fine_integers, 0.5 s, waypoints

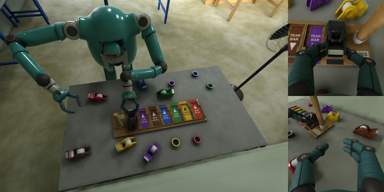R 507 -268 136, 63 60 -50, 68 -73 -1, 37, tips 0 -28 146, 12 26 146, -12 27 147. L 560 58 66, 68 -1 -74, -2 -100 0, 38, tips 0 27 145, 12 -28 146, -12 -28 146. Base. Camera 915 56 879, -49 12 -87, 19 98 3
50749,-26825,13637,-22668,-8937,-13098,3677,0,-2755,14571,1151,2601,14646,-1152,2662,14691,55950,5751,6610,29215,-220,11397,3835,0,2735,14475,1151,-2818,14609,-1152,-2802,14607,0,0,0

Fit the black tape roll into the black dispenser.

50742,-26815,13627,-22667,-8936,-13096,3793,0,-2679,14528,1152,2576,14620,-1151,2606,14668,55888,5793,4607,29210,-222,11405,2564,0,2855,14482,1151,-2917,14611,-1151,-2901,14606,-3,-40,-3
